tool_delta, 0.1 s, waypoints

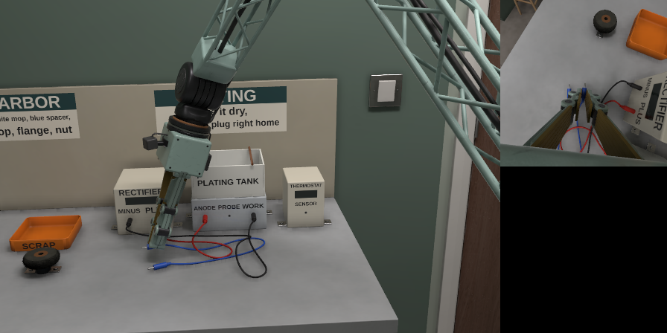R -211 528 1110, -31 94 -10, -31 0 95, 10. Base. Camera 584, -1 32 95, 100 2 0

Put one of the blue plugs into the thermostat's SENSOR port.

R501498470494499517490 B500500499
